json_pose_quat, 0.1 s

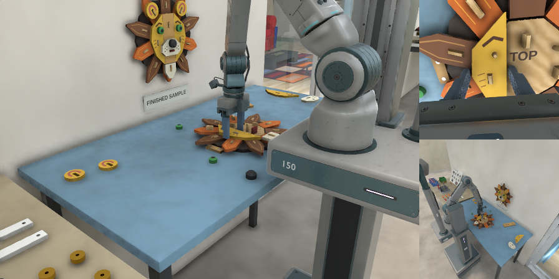R -42 -375 856, 0 1 -100, -100 3 0, 64. Base. Camera 865 269 1302, -71 -58 -39, -63 78 -1
{"arm": {"position": [-0.042, -0.375, 0.856], "rotation": [0.002, -0.698, 0.716, 0.004], "gripper": 0.064}, "base": [0.000, 0.000, 0.000]}

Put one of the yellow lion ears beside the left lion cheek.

{"arm": {"position": [-0.040, -0.376, 0.870], "rotation": [0.002, -0.698, 0.716, 0.005]}}
